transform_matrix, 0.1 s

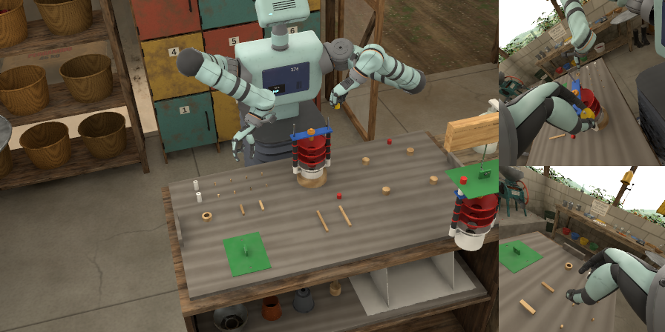R 412 -247 186, 43 -5 -90, 11 -99 11, 23, tips 12 15 104, 13 63 105, 5 37 62. L 353 109 287, -25 -8 -97, -33 95 1, 8, tips 13 -25 104, 13 -55 106, 5 -36 56. Base. Camera 1873 -493 1306, -78 14 -62, 24 97 -8
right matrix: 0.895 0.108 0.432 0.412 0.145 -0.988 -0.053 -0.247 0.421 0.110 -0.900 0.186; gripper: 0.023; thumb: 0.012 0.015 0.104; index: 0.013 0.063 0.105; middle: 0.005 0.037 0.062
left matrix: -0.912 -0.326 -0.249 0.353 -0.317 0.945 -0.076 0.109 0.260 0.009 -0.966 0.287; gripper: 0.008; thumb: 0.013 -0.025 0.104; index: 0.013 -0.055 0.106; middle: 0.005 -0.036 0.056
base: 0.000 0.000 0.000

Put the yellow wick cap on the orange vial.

right matrix: 0.892 -0.052 0.448 0.412 0.004 -0.992 -0.123 -0.269 0.451 0.112 -0.885 0.171
left matrix: -0.890 -0.391 -0.235 0.371 -0.378 0.920 -0.102 0.072 0.256 -0.002 -0.967 0.315; gripper: 0.000; thumb: 0.014 -0.031 0.104; index: 0.014 -0.049 0.104
